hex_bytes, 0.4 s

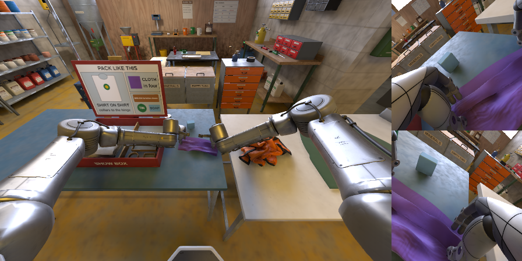R 111 629 561, -1 100 0, 19 0 98, 33, tips 15 26 134, 25 75 135, 6 76 135, -11 76 132. L -88 628 597, 0 100 0, -19 0 -98, 33, tips 14 -26 134, 25 -75 135, 6 -75 135, -12 -76 131. Base. Head 0 42. Camera 649, 0 67 74, 100 0 0

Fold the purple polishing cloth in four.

8008008087E37F7800B228058187FE8007EC8008007EC8008007E780080180480D80D7FD801B138087E680080080080080081B80080081B800800800800800800
